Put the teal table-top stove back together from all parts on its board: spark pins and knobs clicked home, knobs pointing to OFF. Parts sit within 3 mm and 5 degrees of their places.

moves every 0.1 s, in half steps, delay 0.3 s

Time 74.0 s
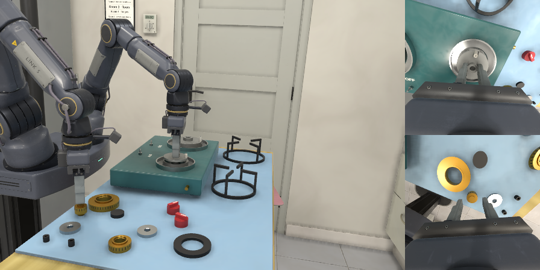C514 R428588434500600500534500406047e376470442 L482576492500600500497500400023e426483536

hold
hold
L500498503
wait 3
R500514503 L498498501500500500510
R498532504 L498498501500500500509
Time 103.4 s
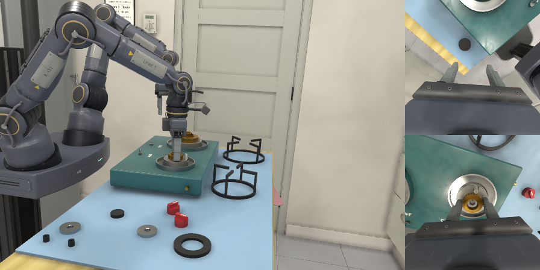C514 R482577492499600500518500402056e420483459 L466562593500600500414500450067e398466603

R491460491500500500494
R483450475
R470462450
R453490423
R444514403
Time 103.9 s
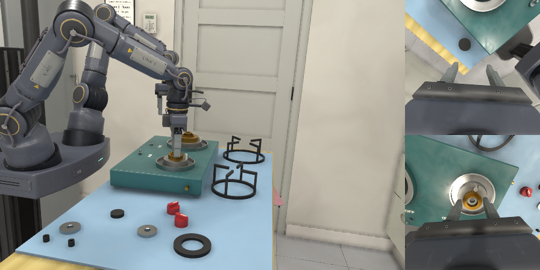C514 R482573492499600500518500402050e418482459 L466562593500600500414500450067e398466603

R441530399
R439540396
R439544399
R439548399
R442552404
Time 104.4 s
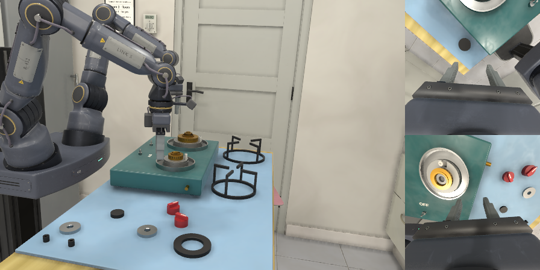C514 R470572470500600500518500402050e404476449 L466562593500600500414500450067e398466603

R449552414
R458548430
R469538449
R481526469
R490516485
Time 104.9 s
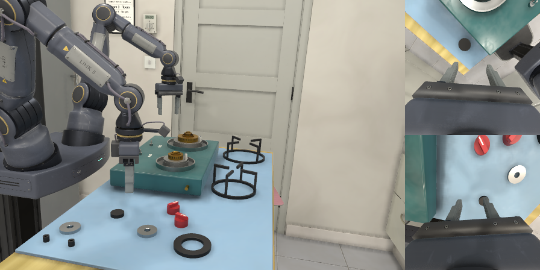C514 R455586444499600500518500402050e395476440 L466562593500600500414500450067e398466603

hold
R497500500
hold
hold
R498510501
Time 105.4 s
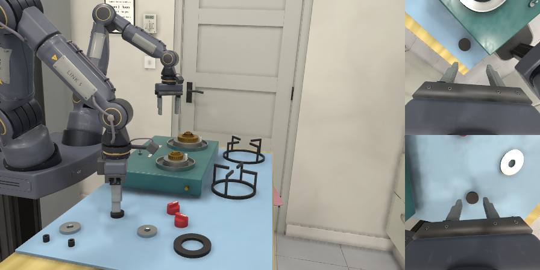C514 R450592436499600500518500402050e395478437 L466562593500600500414500450067e398466603

R498522501
R498524501502500499500
R498520501
R497514500
R499506498
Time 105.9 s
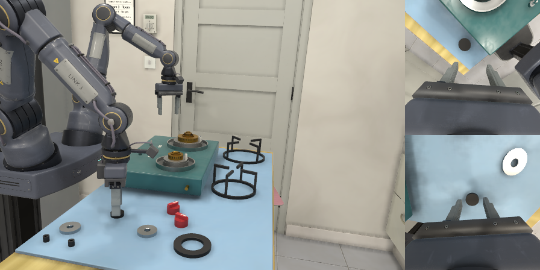C514 R450596436499600500518500402050e397479436 L466562593500600500414500450067e398466603

R498502501
R498500501
hold
R498498501500500500473
hold
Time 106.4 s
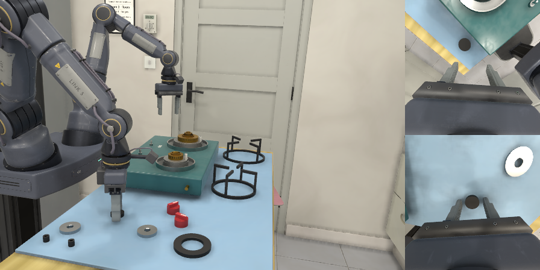C514 R450599436500600500518500402050e399481435 L466562593500600500414500450067e398466603

hold
R499500498
hold
hold
R498498501
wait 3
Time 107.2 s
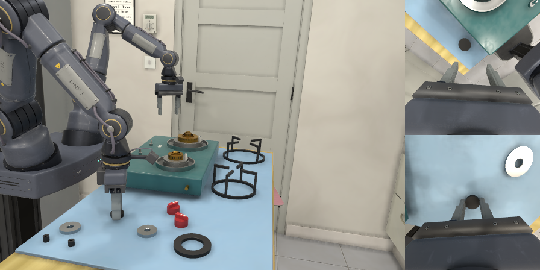C514 R450599436500600500518500402033e399481435 L466562593500600500414500450067e398466603

hold
hold
R498498501
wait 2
R498484504
R500466507
R507446524
R515430546
R524428572
R531434593
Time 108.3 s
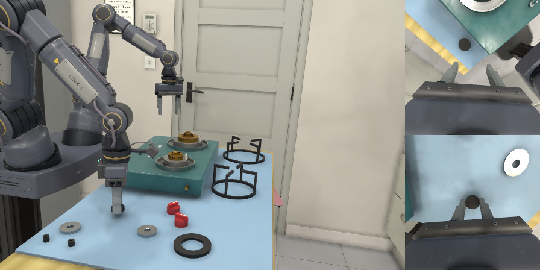C514 R450594437500600500518500402033e397479436 L466562593500600500414500450067e398466603

R534446603e513494525
R534454608
R536464607
R537468608
R539472614
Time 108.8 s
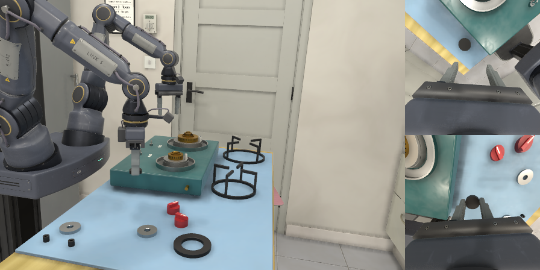C514 R458576460500600500518500402033e395474444 L466562593500600500414500450067e398466603

R537476611
R538478613
R538482613
R538484613
R538486613
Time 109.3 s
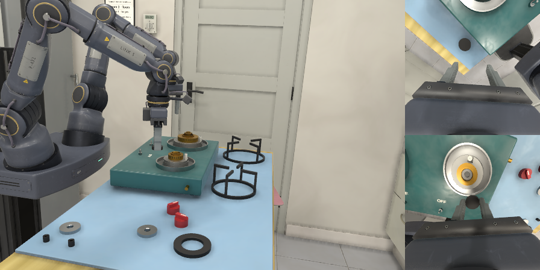C514 R469569491499600500518500402033e407475455 L466562593500600500414500450067e398466603

R537490616
R537492611
R537496608
R536500607
R530506591e538550571
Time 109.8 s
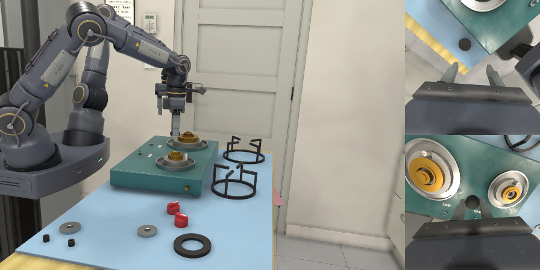C514 R480565523499600500518500402033e421482473 L466562594500600500414500450067e398466603

R522508573
R514512544
R506512523
R503506508
R500500500
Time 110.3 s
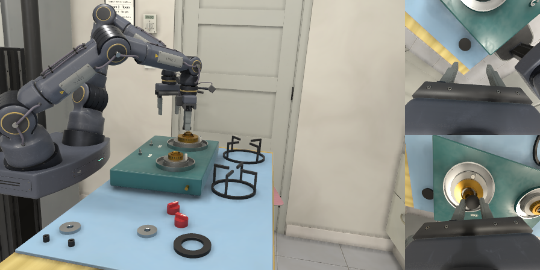C514 R488567548499600500518500402033e432494494 L466562594500600500414500450067e398466603

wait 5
R498498497
hold
hold
hold
R498500497
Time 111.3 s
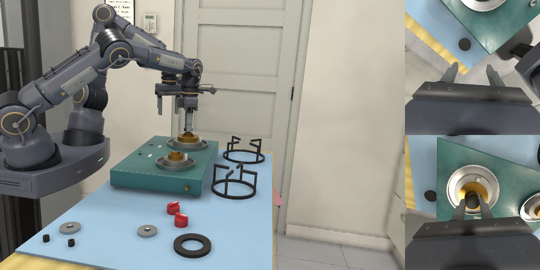C514 R489568550500600500518500402033e433496497 L466562594500600500414500450067e398466603

R498504497
R498506497
R496508498
R496508498
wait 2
R499500498500500500510
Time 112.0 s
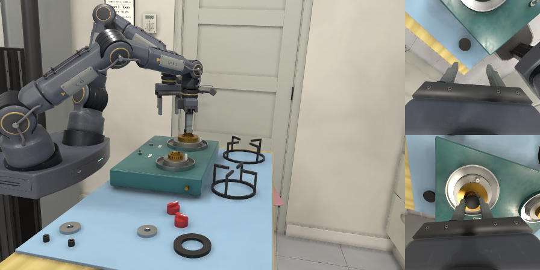C514 R489569549500600500518500402033e433496497 L466562594500600500414500450067e398466603

hold
hold
hold
R496492498500500500540
R496478498500500500540
R498468484500500500540
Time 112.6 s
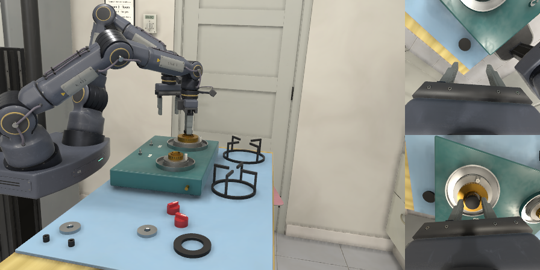C514 R489570549500600500518500402043e433497497 L466562594500600500414500450067e398466603

R501470453500500500527
R502478420
R503488397
R504494384
R505498382
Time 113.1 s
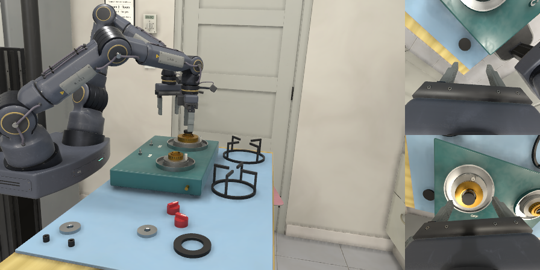C514 R490565545499600500518500402098e432494493 L466562594500600500414500450067e398466603

R505502379
R505506382
R505508382e484496433
R505508379e484500433
R503510380
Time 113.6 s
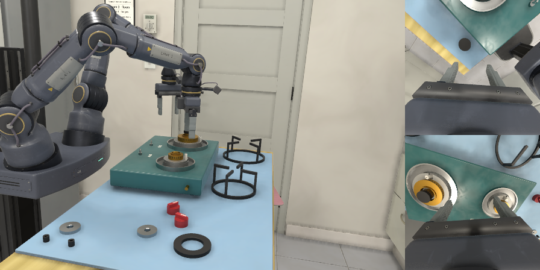C514 R492564514499600500518501402098e427487473 L466562593500600500414500450067e398466603

R505512379
R506514381
R505516382
R505516382
R504518384
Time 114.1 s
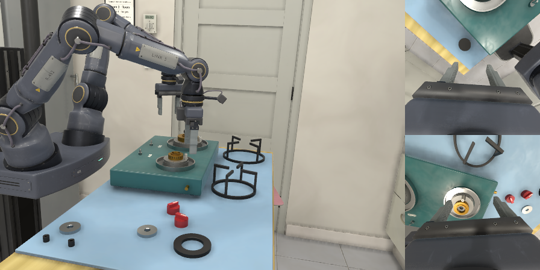C514 R494567481499600501518501402098e423487456 L466562593500600500414500450067e398466603

R504522384
R506524383
R504526384
R504528387
R505534389
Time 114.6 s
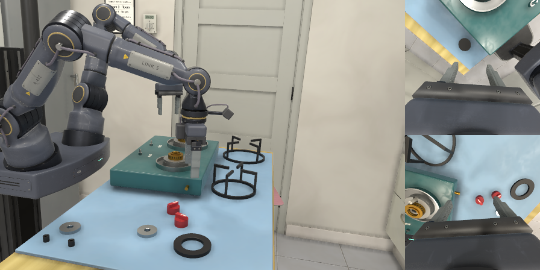C514 R496573448499600501518501402098e421491444 L466562593500600500414500450067e398466603

R506542391
R505546406499500498500
R502546430
R499540454
R500532476
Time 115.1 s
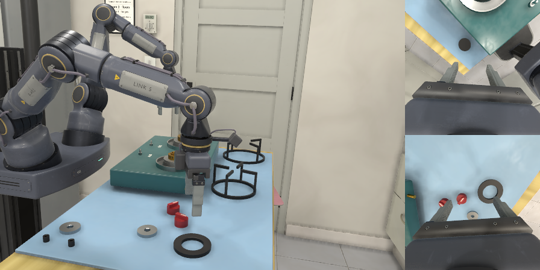C514 R498582416499600501518501402098e424504433 L466562593500600500414500450067e398466603

R500520493
R500508500
hold
hold
hold
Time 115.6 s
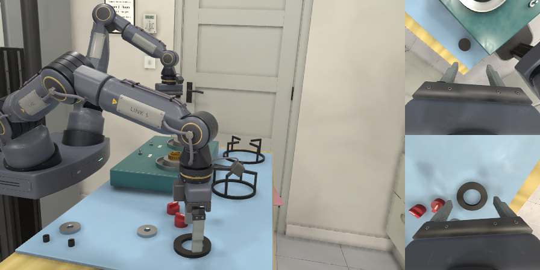C514 R498593405500600500518500402098e427513429 L466562593500600500414500450067e398466603

hold
R498498504
R499496506
hold
R498498501
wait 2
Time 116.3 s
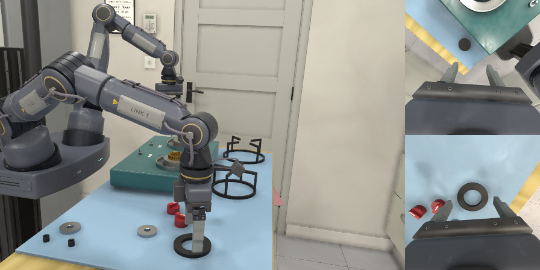C514 R499593405500600500518500402098e427513429 L466562593500600500414500450067e398466603

R497510500
R497522500
R497524500
R498518501e498514494
R497512502
R497508500
hold
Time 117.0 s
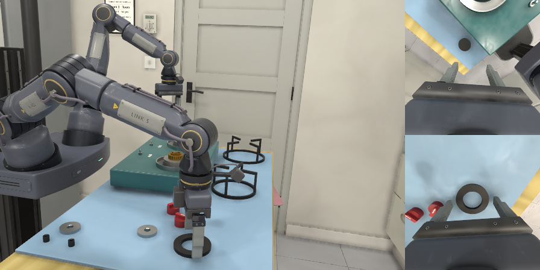C514 R499596405500600500518500402098e427515429 L466562593500600500414500450067e398466603

hold
R498498501500500500473
hold
hold
hold
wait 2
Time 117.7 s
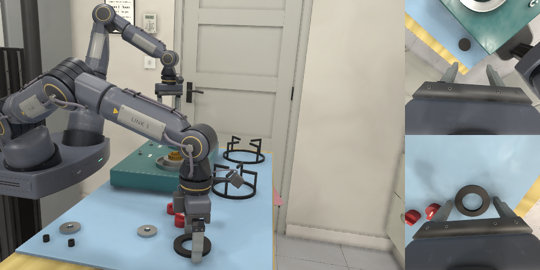C514 R498599405500600500518500402098e427516428 L466562593500600500414500450067e397466603

hold
hold
R497482502
R497466510
R496444532
R495432559
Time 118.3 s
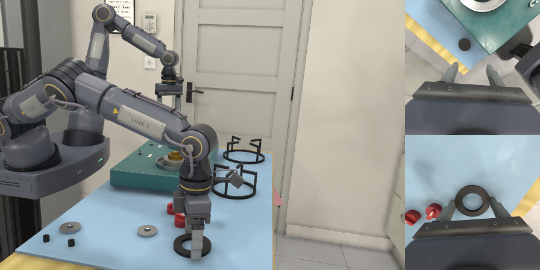C514 R498599405500600500518500402082e427516428 L466562593500600500414500450067e397466603

R496432584
R492438603
R491448612
R491456616
R491464616
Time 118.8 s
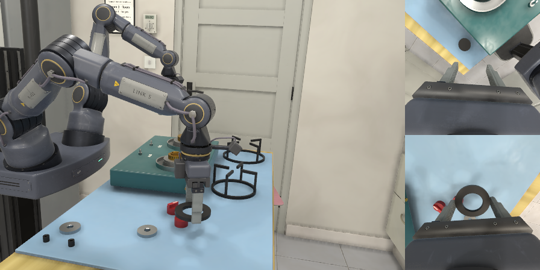C514 R498583420500600500518500402082e424504432 L466562593500600500414500450067e397466603

R491466616
R491468616
R491472619
R491476619e509488540
R491478619
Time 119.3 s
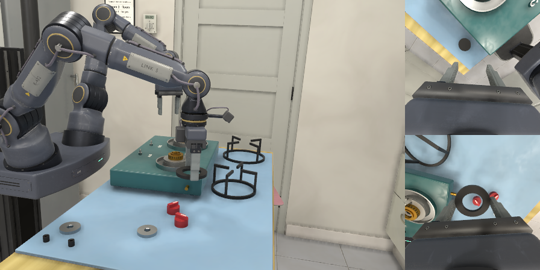C514 R496573452500600500518500402082e421491444 L466562593500600500414500450067e398466603

R491480616
R492480623
R490482622
R490484622
R493488618
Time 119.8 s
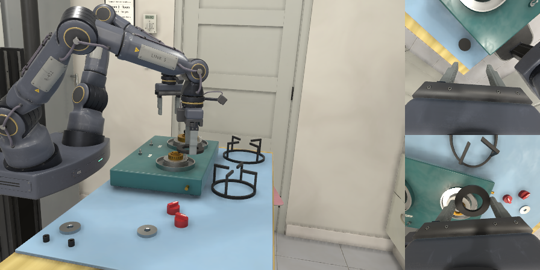C514 R494567485500600500518500402082e423487457 L466562593500600500414500450067e397466603

R492490621
R491492619
R490494617
R491500616
R492506606
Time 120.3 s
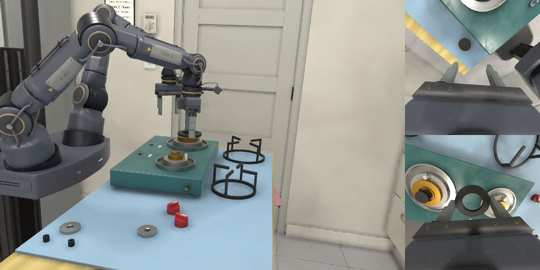C514 R492564519499600500518500402082e428488475 L466562594500600500414500450067e397466603

R492518586
R494528558
R497528527
R497524507e512514499
R497514500e509510496
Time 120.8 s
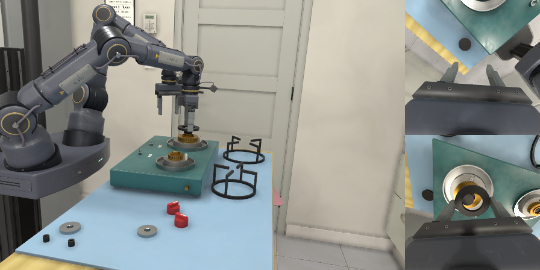C514 R490567548499600500518500402082e432494495 L466562594500600500414500450067e397466603

hold
hold
hold
R498496497
hold
R497498495
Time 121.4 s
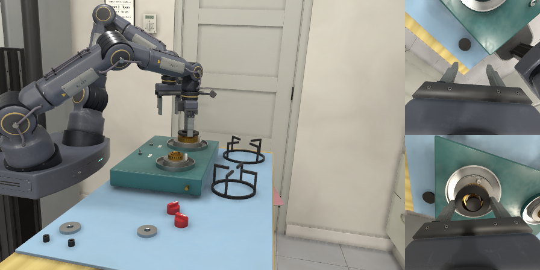C514 R490571550500600500518500402082e433498497 L466562594500600500414500450067e397466603

R498498494
hold
R498496497
hold
hold
hold
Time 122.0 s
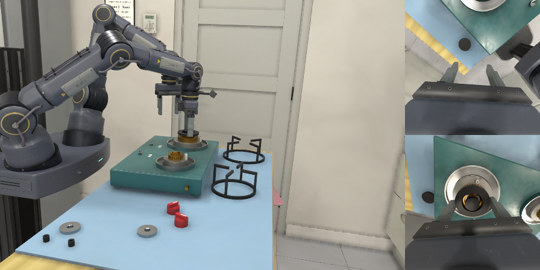C514 R490571549500600500518500402082e433497497 L466562594500600500414500450067e397466603

R496502498
R496504498
R499504498
R499506498
R497506500
R496504498
hold
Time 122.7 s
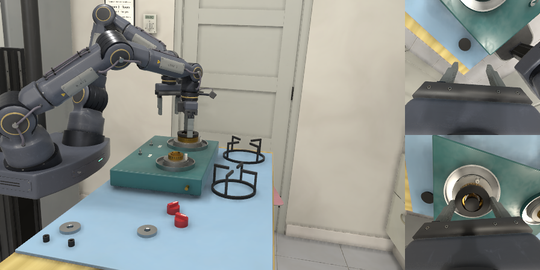C514 R490572549500600500518500402082e434498497 L466562594500600500414500450067e398466603

hold
hold
R497500500500500500510
R497500500500500500508
hold
R499500498
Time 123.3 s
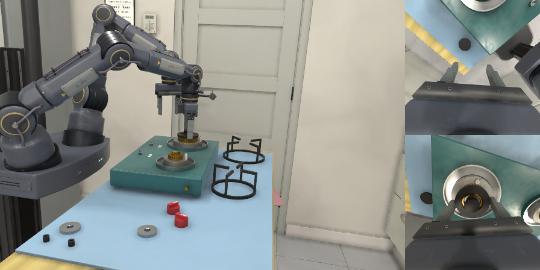C514 R490573549500600500518500402082e434498496 L466562594500600500414500450067e398466603

R499494498 L499502498
R498478497 L503512498
R495464486500500500472 L509530499
R492458461 L518552497
R489462429 L524570495
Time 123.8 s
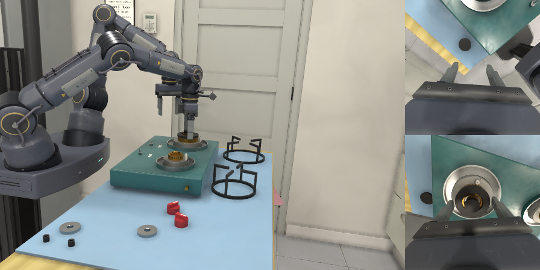C514 R490573549499600500518500402090e434498497 L466563594500600500414500450067e398466603

R486470400 L528584495
R483482382 L527584496
R482492381 L522568497
R479498380 L516554498
R479504380 L507536500
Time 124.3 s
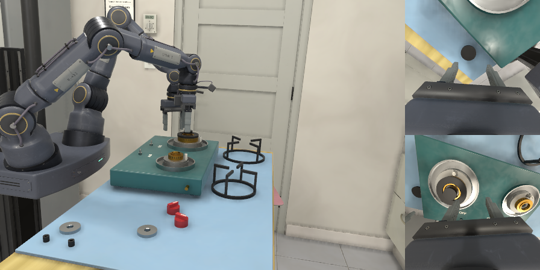C514 R487564531500600500518500402062e429489485 L473581593499600500414499450067e414468595

R481506376 L502520499
R481510376
R482512378e468492434
R482514381e469496439
R481518379
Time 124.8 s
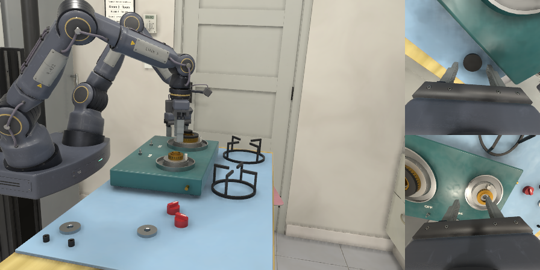C514 R483565498500600500518500402062e419481464 L476593593500600500414500450067e427473591

R481520379
R483522382
R482526381
R481528383
R483532385
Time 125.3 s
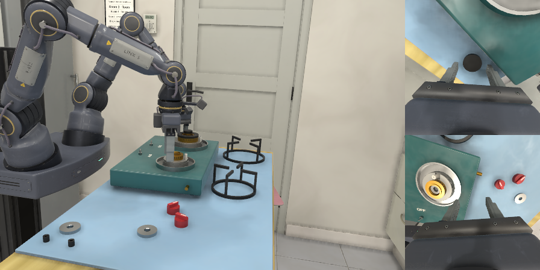C514 R478570464499600500518500402062e410480448 L476593593500600500414500450067e427472591

R483538385
R484544394
R484548401
R487552423499500498500
R491546450
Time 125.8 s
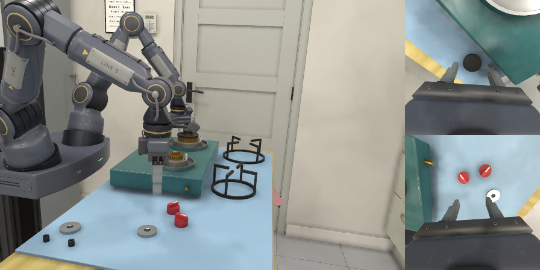C514 R474580432499600500518501402062e405483437 L476592593500600500414500450067e427472591

R494536475
R498522490
R499510498
hold
hold
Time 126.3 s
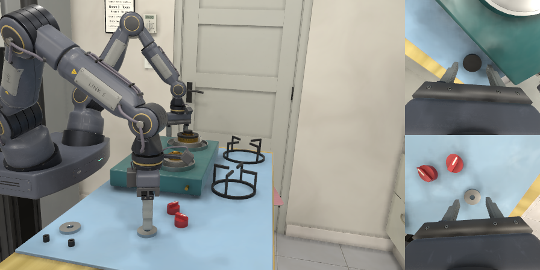C514 R472592417500600500518500402062e407490429 L476592592500600500414500450067e427472591

hold
hold
R498498504 L500500503
R499498506
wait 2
L497510500
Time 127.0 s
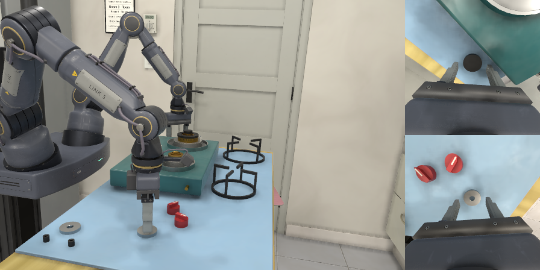C514 R472593417500600500518500402062e408491429 L476593593500600500414500450067e427472591

L497522500
L497524500
L498520501
L498514501
L498508501
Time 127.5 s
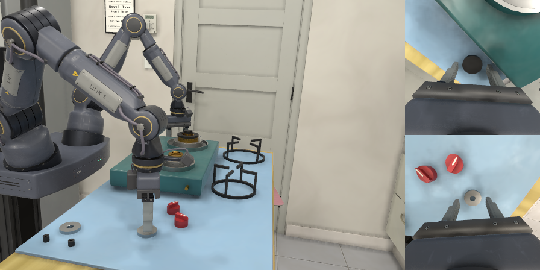C514 R472593417500600500518500402062e408491429 L476596593500600500414500450067e429474591

hold
hold
L498498501500500500473
hold
hold
hold
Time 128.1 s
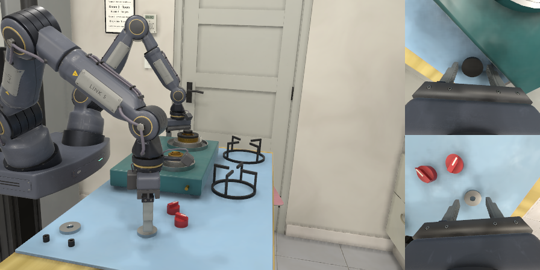C514 R472593417500600500518500402062e408491429 L476599593500600500414500450067e432475590

hold
hold
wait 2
L499484498
L499464498
L500434493
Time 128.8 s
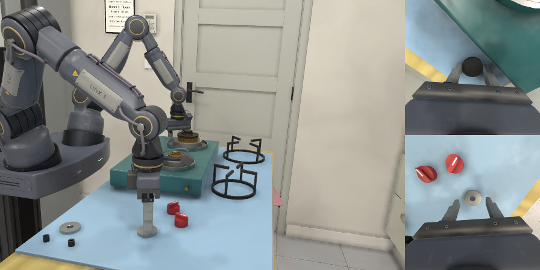C514 R472593417500600500518500402062e408491429 L476599593500600500414500450050e432475590

L499410481
L500398458
L501400436
L503414414
L506434401
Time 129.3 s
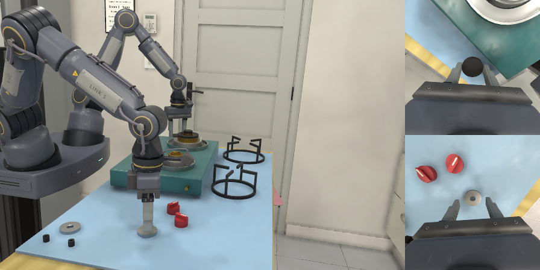C514 R472593417500600500518500402062e408491429 L476585591500600500414500450050e422470591

L505452389e501496460
L505466382
L504478377
L503490380
L505498379
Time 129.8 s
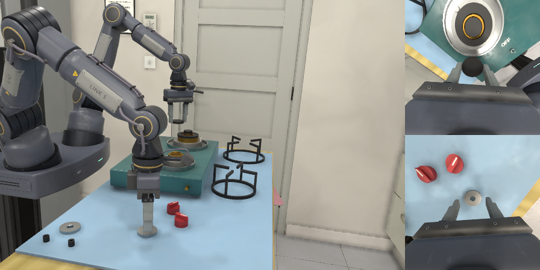C514 R472593417500600500518500402062e408491429 L478564563500600501414500450050e414466587

L504504374
L506510376
L505516379
L506520383e525532414
L506524388e522538413
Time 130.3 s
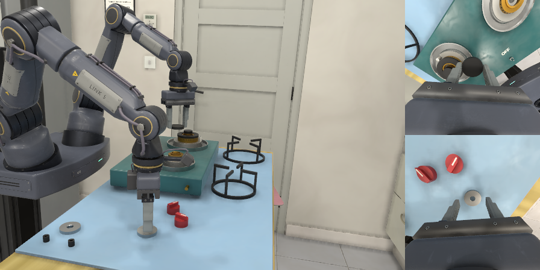C514 R472593417500600500518500402062e408491429 L480562528499600501414500450050e421468570

L504524404
L502524423
L501518450
L502514472
L500506490
